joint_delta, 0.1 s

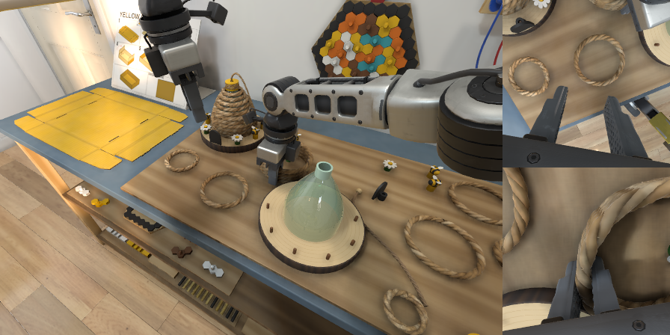R joints 95 -6 -117 50 112 -73 -20, 533 31 21, 0 0 -100, 94 -33 0, 13. L joints 116 42 -103 90 111 -86 -9, 490 185 212, 8 -12 -99, -82 -57 1, 40. Torso joints 340. Base. Head 10 42. Camera 122 15 420, 73 13 -67, 18 -98 0

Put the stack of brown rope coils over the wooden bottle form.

R500500500500500500500510 B500500500
